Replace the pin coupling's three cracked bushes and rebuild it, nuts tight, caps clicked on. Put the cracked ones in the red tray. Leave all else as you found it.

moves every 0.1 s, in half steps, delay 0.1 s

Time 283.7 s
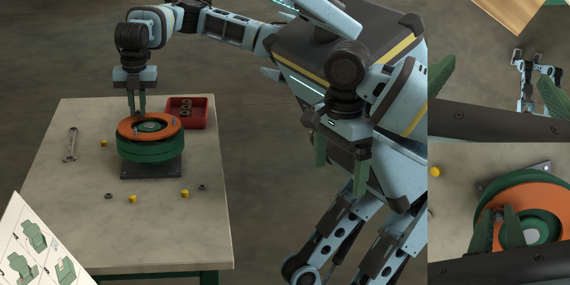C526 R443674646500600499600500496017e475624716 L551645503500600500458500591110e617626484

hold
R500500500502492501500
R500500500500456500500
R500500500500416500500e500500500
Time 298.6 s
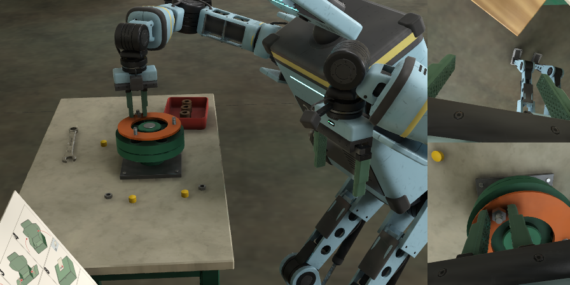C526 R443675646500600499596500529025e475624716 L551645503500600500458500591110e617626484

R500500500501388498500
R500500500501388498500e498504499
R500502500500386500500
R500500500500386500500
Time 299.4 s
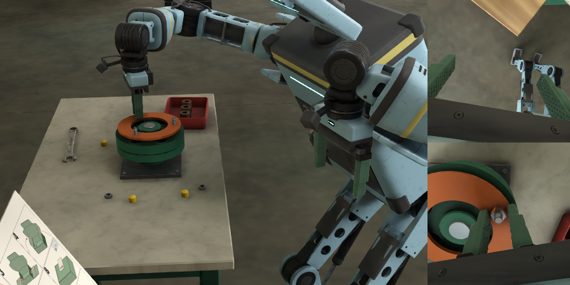C526 R443674646500600500461500592025e475627716 L551645503500600500458500591110e617626484

R500502500501386498500e500500500
R500500500501388498500
R500498500500388500500
R500500500500388500500
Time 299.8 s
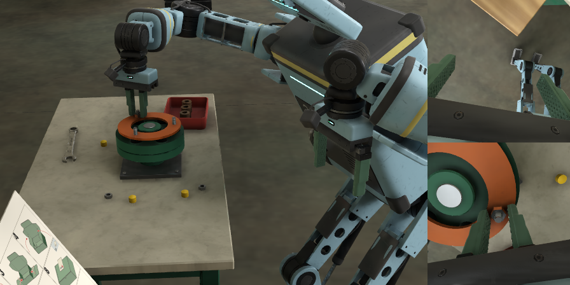C526 R443674646500600500405500533025e474628716 L551645503500600500458500591110e617626484

R500500500500386500500e500502500
R500500500500386500500
R500500500500388500500
R500500500500388500500e500502500
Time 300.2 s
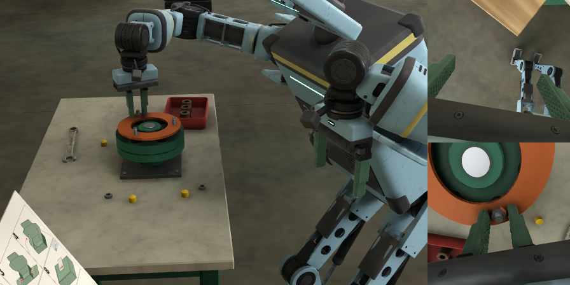C526 R443674646500600500413500451025e474629716 L551645503500600500458500591110e617626484

R500502500500412500500
R500500500500456500500
R500500500500488500500
hold
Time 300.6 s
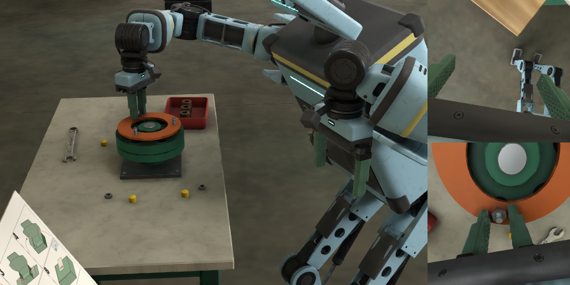C526 R443675646500600500447500415025e474630716 L551645503500600500458500591110e617626484

R500500500
R500500500500500500483
hold
hold
hold
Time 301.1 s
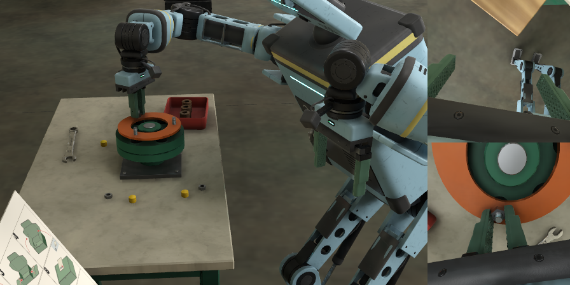C526 R443674646500600499447499415016e474630716 L551645503500600500458500591110e617626484

R500500500500526500500
R500500500500570500500
R500500500500602500500e502494501
R500500500500612500500
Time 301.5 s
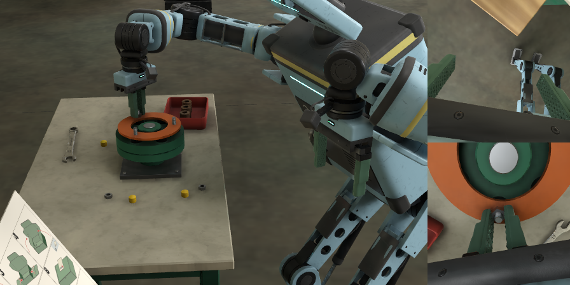C526 R443674646500600499429499430016e474630716 L551645503500600500458500591110e617626484

R500500500500612500500
R500500500500612500500e501492498
R500500500500612500500
R500500500500612500500
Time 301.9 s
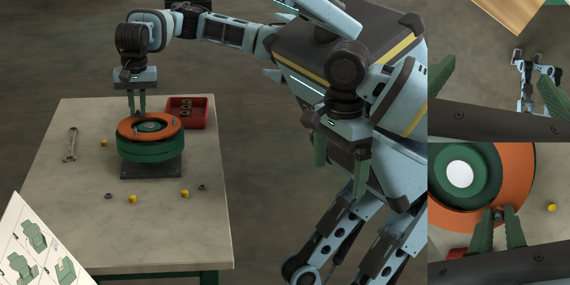C526 R443675646500600499400500505016e474628716 L551645503500600500458500591110e617626484

R500500500500612500500
R500500500500614500500e502494501
R500500500500614500500
R500500500500614500500e501490498
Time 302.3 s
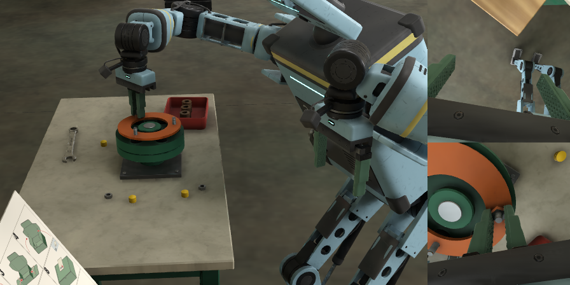C526 R443675646500600499437501578016e474628716 L551645503500600500458500591110e617626484

R499500502502612501500
R499500502502612501500
R499500502502614501500e502494501
R499500502502614501500
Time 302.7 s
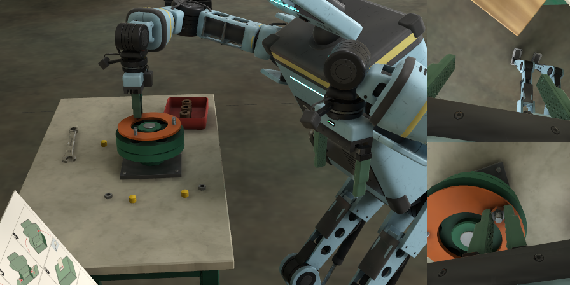C526 R443675646500600499515500599016e475627716 L551645503500600500458500591110e617626484

R499500502502612501500
R499500502502612501500e503490502
R499500502502614501500
R499500502502614501500
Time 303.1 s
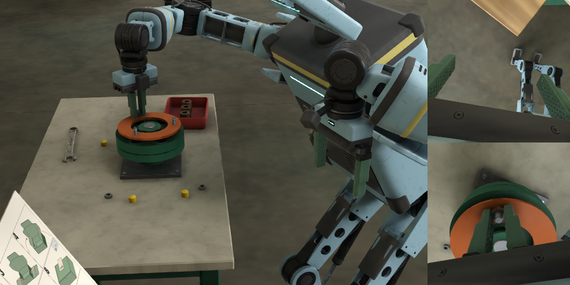C526 R443675646500600499584500555016e475625716 L551645502500600500458500591110e617626484

R499500502500588500500
R499500502500544500500
hold
hold
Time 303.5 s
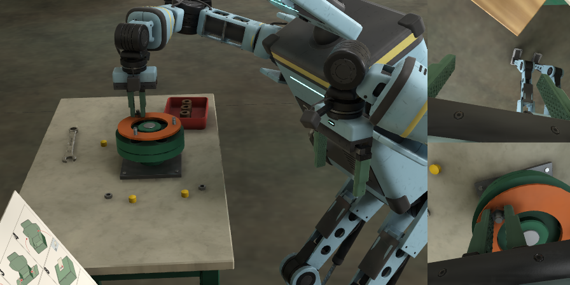C526 R443675646500600499600500499016e475625716 L551645503500600500458500591110e617626484

R499500502500504500511
hold
hold
hold
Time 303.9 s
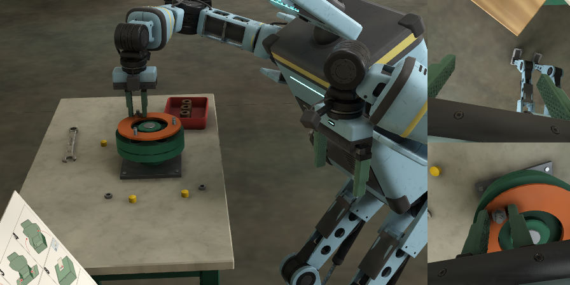C526 R443675646500600499600500498027e475625716 L551645503500600500458500591110e617626484

R501500498
hold
hold
hold
R500472500e502482497
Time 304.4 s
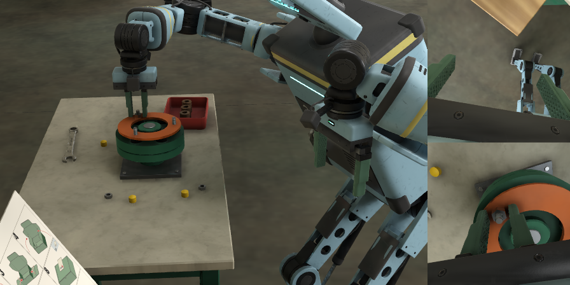C526 R443675646500600499600500497027e475625716 L551645503500600500458500591110e617626484

R499446494500496500506
R493444465500470500500
R484460434500442500500
R477480409500424500500
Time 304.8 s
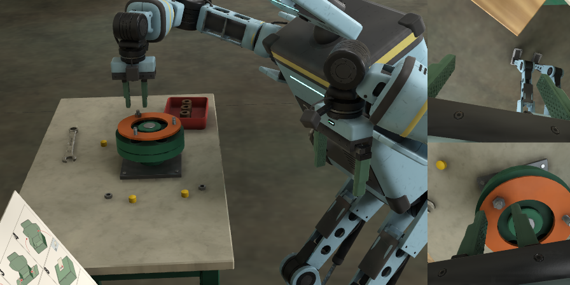C526 R442666643500600499600500506033e474621713 L551645503500600500458500591110e617626484

R473498397500418500500e474492402
R475514395500416500500e477498395
R475522395500416500500e483508394
R475532398499418502500e488520397
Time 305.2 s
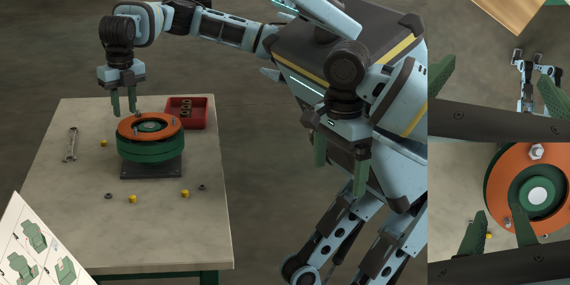C526 R437665623501600500580500560033e469619692 L551645503500600500458500591110e617626484

R476542401499418502500e493528396
R475554408499416502500e500530401
R477562416499418502500
R482570433499424502500
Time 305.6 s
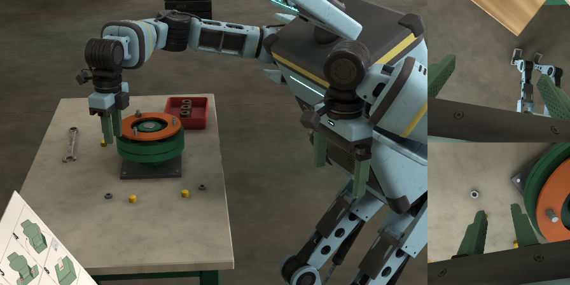C526 R431673602501600500530500595033e467624669 L551645503500600500458500591110e617626484

R488572452500432500500
R493564473499444502500
R495554486499458502500
R498530496499478502500
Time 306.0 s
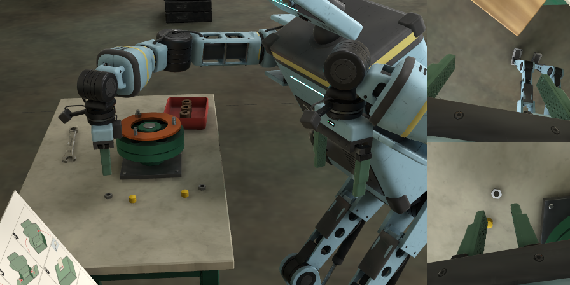C526 R429688590501600500480500598033e468633656 L551645502500600500458500591110e617626484

hold
R499500502
R500500500500500500500
hold
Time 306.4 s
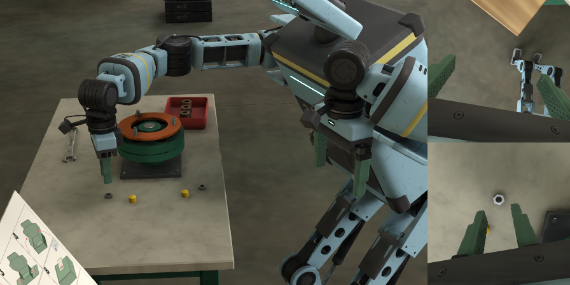C526 R428692590500600500470500595033e468635656 L551645503500600500458500591110e617626484

R500504500
R499522502
R497540500
R498548499e501516496
R498544499e501516496
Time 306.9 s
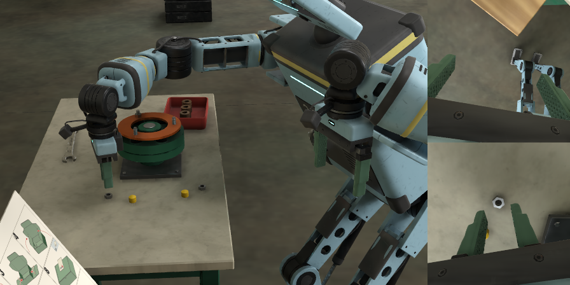C526 R428696590500600500470500595033e468638656 L551645503500600500458500591110e617626484

R500536500
R500526500
R500512500
hold
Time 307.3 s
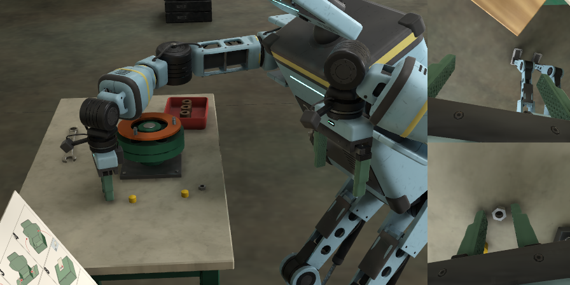C526 R428704590500600500470500595033e469641655 L551645503500600500458500591110e617626484

hold
R499500502500500500475
hold
R500500500
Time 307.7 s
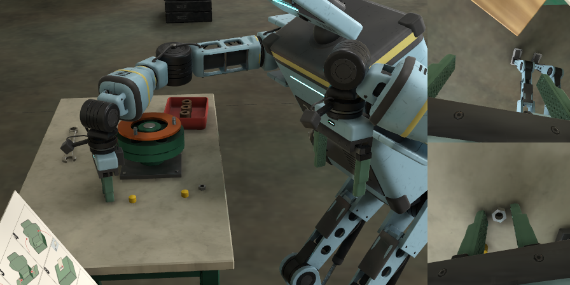C526 R428704590500600500470500595026e468641655 L551645503500600500458500591110e617626484

hold
hold
hold
R500476500500482500500
R500454503500460500500
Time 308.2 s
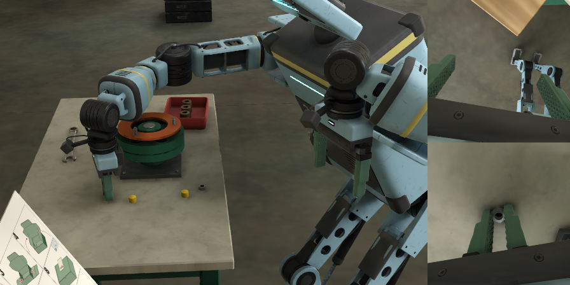C526 R428704590500600500470500595016e468641655 L551645503500600500458500591110e617626484

R504446508500432500500
R508450513501408498500e495472514
R510452517501396498500e497470525
R510454520500394500500e495474531
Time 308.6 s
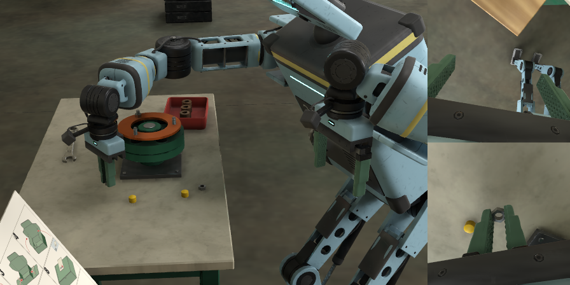C526 R429694591500600500430500571016e468636658 L551645503500600500458500591110e617626484

R511454523500392500500e495476531
R514458525501394498500
R514458525501394498500
R516460526500392500500
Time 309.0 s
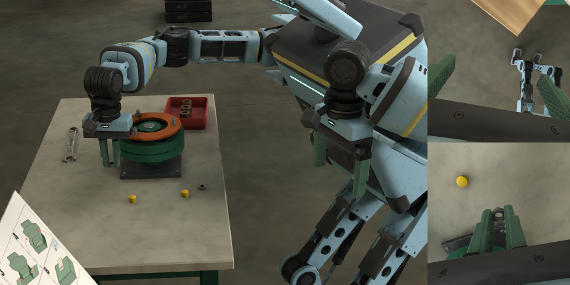C526 R432685596500600500400500500016e467631665 L551645503500600500458500591110e617626484

R514460528500392500500e497480532
R516460529501394498500e499478529
R516460529501394498500e499484532
R518462530500394500500e500484534
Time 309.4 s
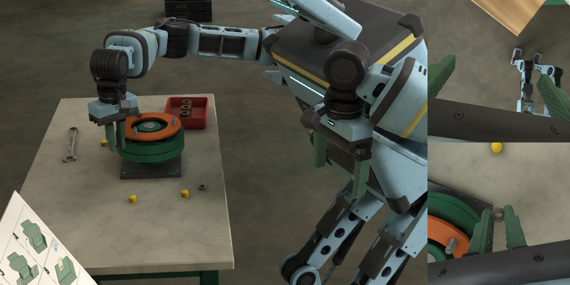C526 R435676602500600500430500429016e466628672 L551645503500600500458500591110e617626484

R518466533501394498500
R518464533501392498500
R519470536500394497500
R520474537500394497500e502494538
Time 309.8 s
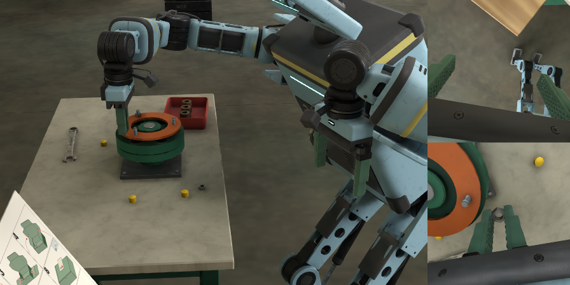C526 R439668609500600500502500400016e466626679 L551645503500600500458500591110e617626484

R522486538500394500500e502498541
R521498535500398500500e502504538
R512518524501420498500e500514527
R505526511501448498500e499514514
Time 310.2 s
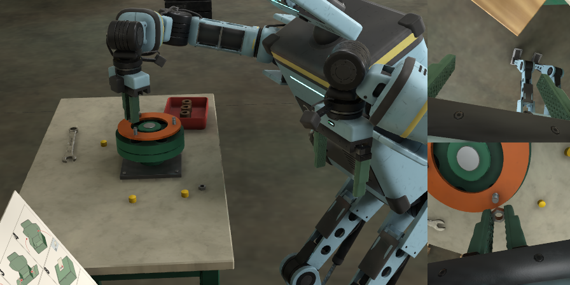C526 R443665617500600500571500430016e467626688 L551645503500600500458500591110e617626484

R500524503501474498500
hold
hold
hold
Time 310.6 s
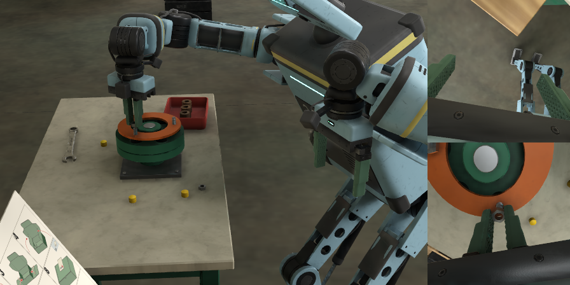C526 R444669618500600500586500450016e467628690 L551645503500600500458500591110e617626484

R501504498
R501510498499500502500
R500514500
R499516502
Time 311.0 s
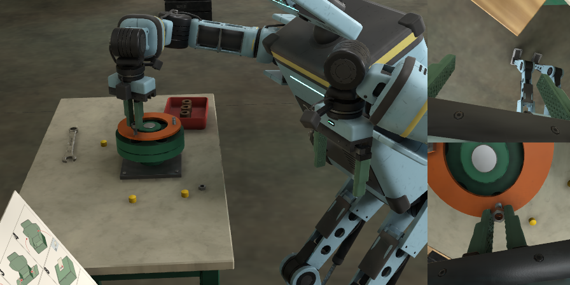C526 R444670618500600500586500450016e467628690 L551645503500600500458500591110e617626484

hold
R501504498
hold
hold
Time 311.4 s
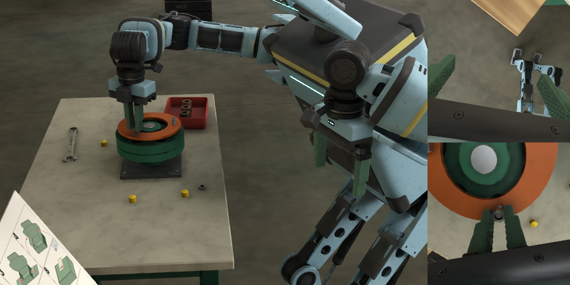C526 R444672618500600500586500450016e466629690 L551645503500600500458500591110e617626484

R500506500
R500512500
R500514500
R500508500
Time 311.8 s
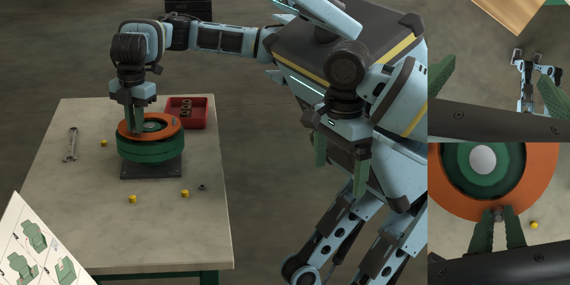C526 R444673618500600500586500449016e466630690 L551645503500600500458500591110e617626484

R500506500
R500506500500508500500
R500506500500548500500
R500506500500588500500e500498500
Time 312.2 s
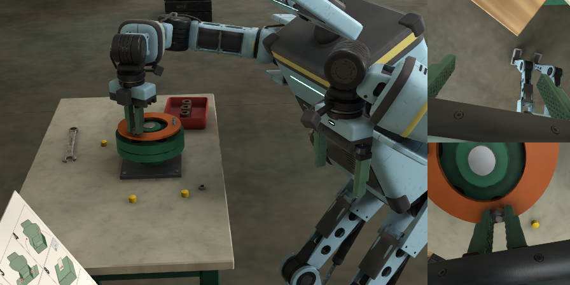C526 R444673618500600500583500444016e466630691 L551645503500600500458500591110e617626484

R500506500500608500500
R500506500500614500500e500494500
R500504500500616500500
R500504500500616500500e500490503
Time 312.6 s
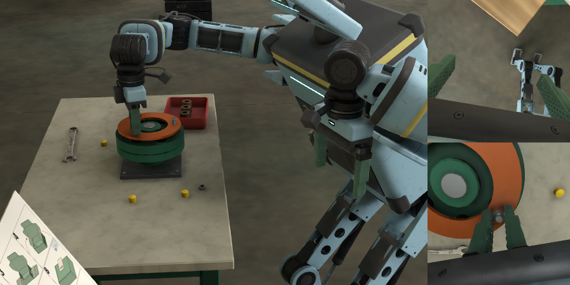C526 R444673618500600500519500402016e466630691 L551645503500600500458500591110e617626484

R500504500500614500500
R500504500500614500500
R500504500502612501500
R499504502502614501500e500494500
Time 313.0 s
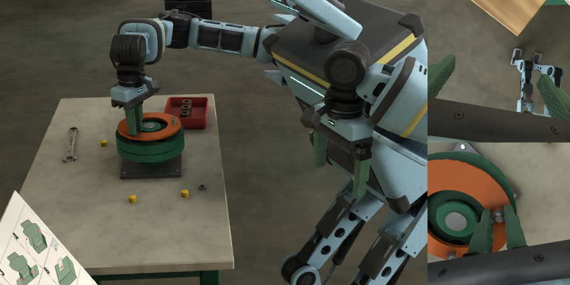C526 R444674618500600500439500421016e467628691 L551645503500600500458500591110e617626484

R499504502500614500500
R499504502500614500500e502490501 Le500500500
R499502502502612501500
R500502500502614501500
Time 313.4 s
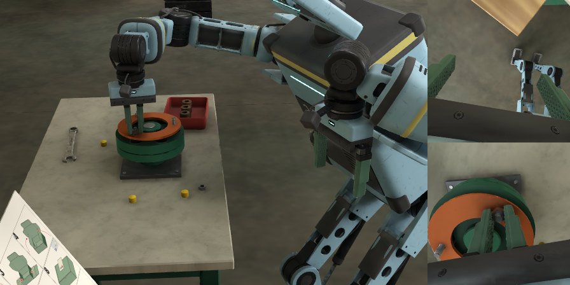C526 R444674618500600499400500492016e467627691 L551645502500600500458500591110e617626484

R500502500502614501500e502494501
R502502501502612501500
R502502501502612501500e503488502
R502502501502614501500
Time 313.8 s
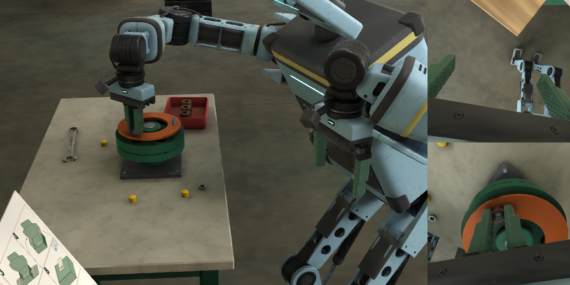C526 R444674618500600500428501569016e467626691 L551645503500600500458500591110e617626484

R502502501502614501500
R502502501502612501500e503488502
R502502501502612501500
R502500501502612501500
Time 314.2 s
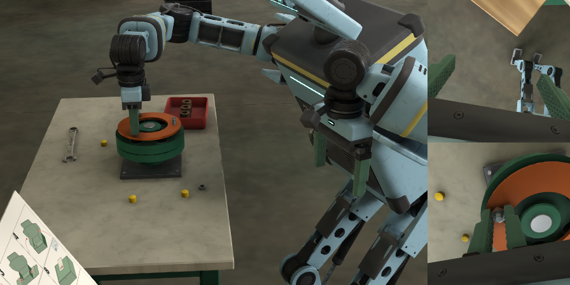C526 R444674618500600499503501600016e468624691 L551645503500600500458500591110e617626484

R502500501500612500500e501492498
R502500501500612500500
R502500501502614501500e503488500
R500500500502606501500
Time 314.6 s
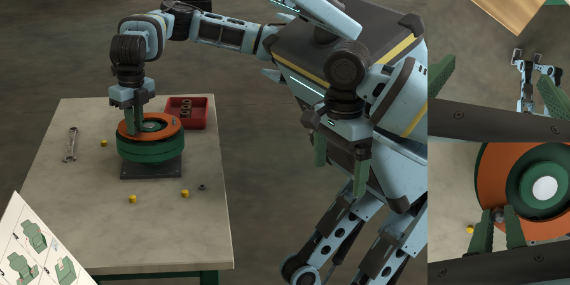C526 R444674618500600499576500565016e468622691 L551645503500600500458500591110e617626484

R500500500500566500500
R500500500500524500500
hold
hold
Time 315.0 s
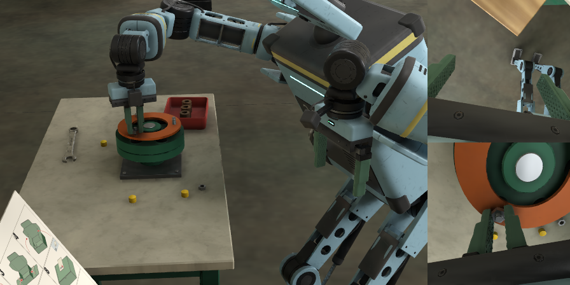C526 R444674618500600500595500530016e468621691 L551645503500600500458500591110e617626484

R500500500500500500510
R500500500502500501509
hold
hold
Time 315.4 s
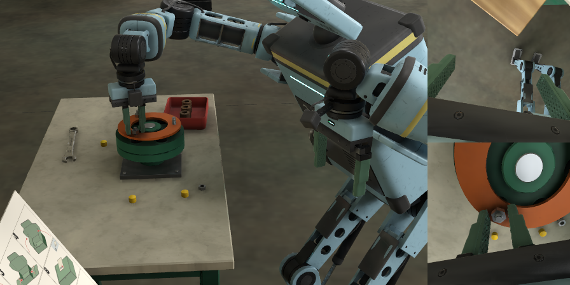C526 R444674618500600500595500530025e468621691 L551645503500600500458500591110e617626484

R500500500500492500500
R500500500498454499500e500500503
R500500500498416499500
R500500500500396500500
